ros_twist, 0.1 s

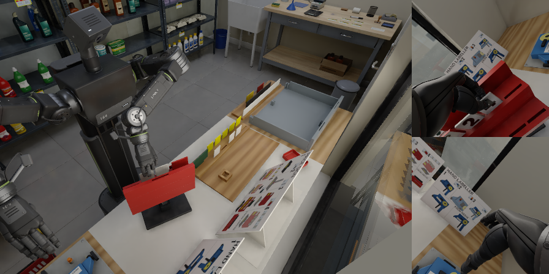R 551 -462 403, 0 0 -100, 100 0 0, 81, tips 13 -10 103, 18 89 104, 3 90 105, -11 90 102, -24 88 86. L 503 -148 261, 4 -3 -100, -90 43 -5, 0, tips 12 -32 105, 19 -45 105, 5 -44 105, -8 -36 47, -18 -35 43. Base. Camera 970 -412 937, -43 56 -70, 78 62 2

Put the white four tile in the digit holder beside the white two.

right_twist: {linear: {x: 0.000, y: 0.000, z: 0.000}, angular: {x: 0.00, y: 0.00, z: 0.00}}
right_gripper: {position: 0.081}
right_thumb: {thumb_x: 0.000, thumb_y: 0.000, thumb_z: 0.000}
right_index: {index_x: 0.000, index_y: 0.000, index_z: 0.000}
right_middle: {middle_x: 0.000, middle_y: 0.000, middle_z: 0.000}
right_ring: {ring_x: 0.000, ring_y: 0.000, ring_z: 0.000}
right_little: {little_x: 0.000, little_y: 0.000, little_z: 0.000}
left_twist: {linear: {x: 0.000, y: 0.000, z: -0.003}, angular: {x: 0.00, y: 0.00, z: 0.00}}
left_gripper: {position: 0.000}
left_thumb: {thumb_x: 0.000, thumb_y: 0.000, thumb_z: 0.000}
left_index: {index_x: 0.000, index_y: 0.000, index_z: 0.000}
left_middle: {middle_x: 0.000, middle_y: 0.000, middle_z: 0.000}
left_ring: {ring_x: 0.000, ring_y: 0.000, ring_z: 0.000}
left_little: {little_x: 0.000, little_y: 0.000, little_z: 0.000}
cmd_vel: {linear: {x: 0.000, y: 0.000}, angular: {z: 0.00}}
